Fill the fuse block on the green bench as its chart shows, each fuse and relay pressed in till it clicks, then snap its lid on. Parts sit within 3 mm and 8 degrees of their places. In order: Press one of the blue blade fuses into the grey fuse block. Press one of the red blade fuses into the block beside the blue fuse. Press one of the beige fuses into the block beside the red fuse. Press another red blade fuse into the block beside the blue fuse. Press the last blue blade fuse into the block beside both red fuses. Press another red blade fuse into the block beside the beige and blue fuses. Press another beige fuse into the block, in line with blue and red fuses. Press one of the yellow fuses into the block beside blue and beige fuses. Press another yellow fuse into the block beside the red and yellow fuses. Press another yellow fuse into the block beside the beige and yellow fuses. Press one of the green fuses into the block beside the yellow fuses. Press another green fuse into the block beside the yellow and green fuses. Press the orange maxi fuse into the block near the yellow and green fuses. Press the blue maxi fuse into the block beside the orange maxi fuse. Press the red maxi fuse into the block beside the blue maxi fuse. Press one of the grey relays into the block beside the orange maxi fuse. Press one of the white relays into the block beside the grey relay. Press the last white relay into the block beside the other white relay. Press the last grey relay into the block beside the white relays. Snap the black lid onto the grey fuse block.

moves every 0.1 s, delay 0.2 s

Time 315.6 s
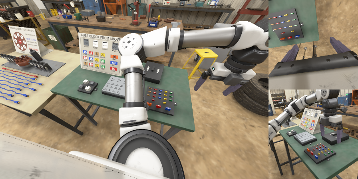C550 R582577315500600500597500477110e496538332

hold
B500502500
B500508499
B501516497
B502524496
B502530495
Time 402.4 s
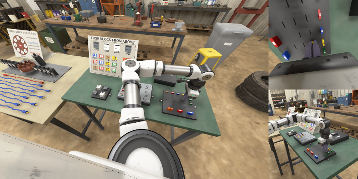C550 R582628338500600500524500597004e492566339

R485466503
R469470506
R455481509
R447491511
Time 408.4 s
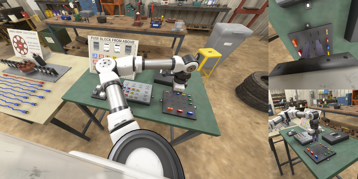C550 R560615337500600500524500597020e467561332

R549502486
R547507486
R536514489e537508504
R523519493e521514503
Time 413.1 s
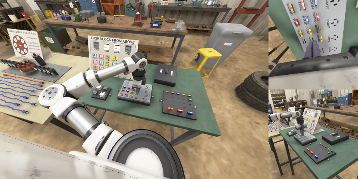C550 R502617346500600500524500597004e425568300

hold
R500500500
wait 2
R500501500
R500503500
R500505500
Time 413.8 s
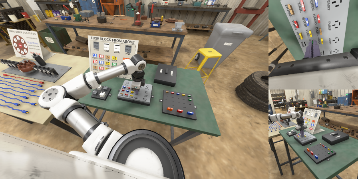C550 R501620346500600500524500597004e425570299

R500507500e498509499
R500509500e500509500
R500512500
hold
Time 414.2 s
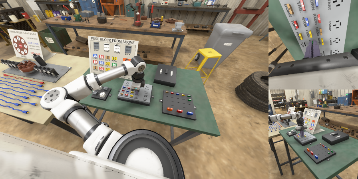C550 R501622346500600500524499597004e425572299

hold
R500503500
R500500500
hold
hold
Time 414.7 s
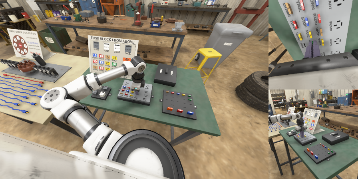C550 R501621346500600500524500597004e425572299

R500500500501500500516
hold
hold
hold
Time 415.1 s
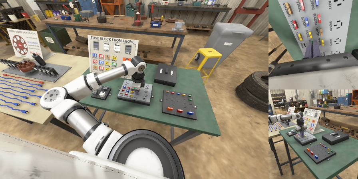C550 R501621346500600501524499597004e425572299

hold
hold
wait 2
R500493500
R502487500
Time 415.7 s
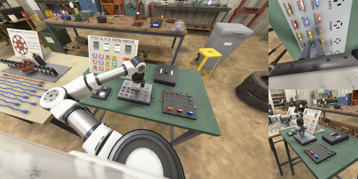C550 R501621346500600501524499597020e425572299

R515484499
R530486497
R542491495
R549497494
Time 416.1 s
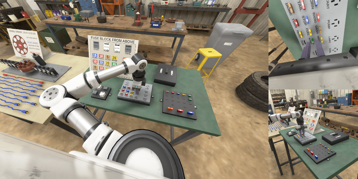C550 R506616346500600501524499597020e428568304

R552500494
R552500494
R552499494
R552500494
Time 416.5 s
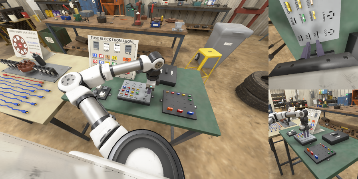C550 R527614343500600501524499597020e443564318

R552500495e545498528
R552500494e546499525
R552500494e548499522
R552500494
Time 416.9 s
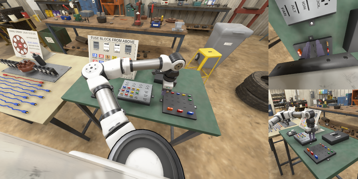C550 R549615341500600501524499597020e463563331

R552500495
R552500494
R552503494
R549507494
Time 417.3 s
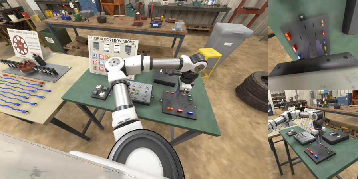C550 R572615338500600501524499597020e485562337

R537514496
R524519497
R511517499
R503511500
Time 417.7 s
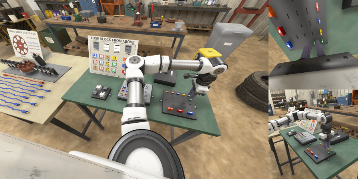C550 R590619336499600501524500597020e501564339

R500505500
hold
hold
hold
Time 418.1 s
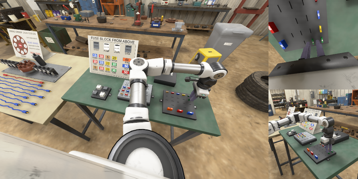C550 R592623336500600501524499597020e502565339

R500506500
R500511500
R500512500
R500508500
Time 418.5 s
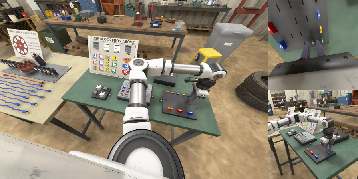C550 R592626336500600501524499597020e502566339

hold
R500501500
R500500501500500500480
hold
R500500500
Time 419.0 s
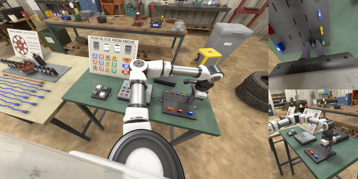C550 R592628336500600501524499597020e502567339

hold
hold
hold
hold
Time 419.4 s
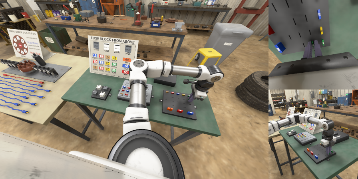C550 R592628336500600501524499597005e502567339

hold
R500493500
R499484500
R493473501
R485466500
